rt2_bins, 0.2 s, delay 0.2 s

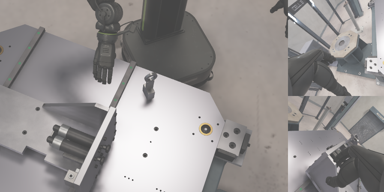R 465 -534 312, 14 -7 -99, 86 -48 15, 41, tips 13 14 104, 18 67 105, 3 67 105, -11 66 102, -23 68 92. L 570 0 468, 0 0 -100, -100 0 0, 81, tips 13 10 103, 18 -89 104, 3 -90 105, -11 -90 102, -24 -88 86. Camera 1143 -798 1564, -40 24 -89, 40 91 7

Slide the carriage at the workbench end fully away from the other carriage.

0 140 120 109 134 135 117 131 128 128 128 128 128 128 128 128 128 128 128 128 128 128 128 128 127 128 128 128 128 0 128 128 128 128 128 128 128 128 128 128 128 128 128 128 128
